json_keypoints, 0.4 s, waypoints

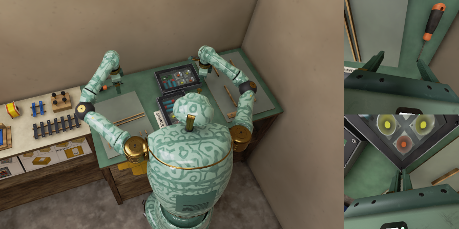R 618 -177 875, -2 0 -100, 95 -32 -1, 8. L 600 321 907, 0 0 -100, 98 21 0, 90. Base. Camera -387 210 2138, 52 -12 -85, -14 -99 5
{"right": {"points": [619.7, -177.0, 995.2, 604.6, -173.1, 875.4, 630.9, -181.9, 875.1]}, "left": {"points": [600.6, 320.2, 1027.4, 653.9, 332.1, 907.2, 546.2, 309.1, 907.6]}, "base": [0.0, 0.0, 0.000]}

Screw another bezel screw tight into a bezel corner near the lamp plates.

{"right": {"points": [621.8, -175.2, 992.5, 612.1, -172.3, 872.5, 631.2, -178.3, 872.5]}, "left": {"points": [599.8, 320.1, 1028.2, 653.3, 331.9, 908.1, 545.5, 308.8, 908.4]}}
